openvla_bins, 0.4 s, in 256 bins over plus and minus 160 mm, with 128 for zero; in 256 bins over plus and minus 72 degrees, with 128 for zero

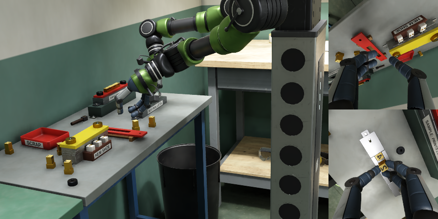R -57 -65 1716, -24 95 22, -63 -32 70, 4, tips 0 -13 145, 12 13 147, -12 3 145. L -114 3 1382, -45 73 51, -80 -7 -60, 26, tips 0 22 145, 12 -21 147, -12 -21 146. Base. Camera 519, -6 -95 -30

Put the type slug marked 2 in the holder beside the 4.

127 132 127 130 130 129 0 128 128 128 128 127 127 128 128 128 128 128 128 128 128 128 53 128 128 128 128 128 128 128 128 128 128 128 128
